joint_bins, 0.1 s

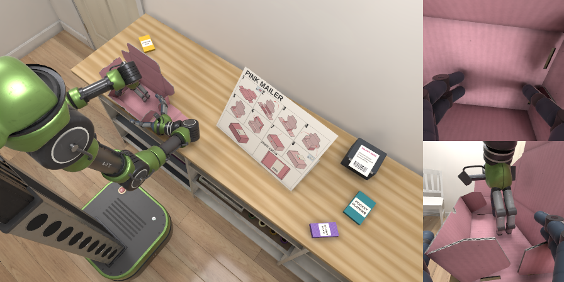R joints -3 7 60 70 -107 -37, 438 33 65, 21 98 -5, 95 -19 23, 126, tips 0 -89 137, 12 64 147, -12 73 145. L joints -20 1 93 -40 -98 -70, 484 151 20, 19 -2 -98, 0 100 -2, 80, tips 0 49 145, 12 -48 146, -12 -47 147. Torso joints 728. Base. Camera 57 -640 1117, 36 30 -88, 64 -77 0

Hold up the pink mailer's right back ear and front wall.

128 129 127 128 128 128 255 128 128 128 128 128 128 128 127 128 128 128 128 128 128 128 159 128 128 128 128 128 128 128 128 128 128 128 128 128
